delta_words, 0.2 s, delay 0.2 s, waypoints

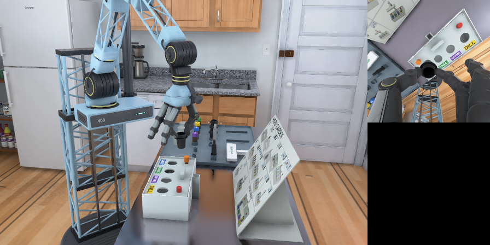R -6 391 1084, 1 100 2, -79 2 -62, 31, tips 0 -28 176, 30 95 176, 0 26 178, -30 108 170. Camera 1538, 0 31 95, 100 -1 0

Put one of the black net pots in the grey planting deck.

R left 49 down 56 near 131 tipnear 2 tipleft 2 close 15t500509497i500500500m500486496r500501500
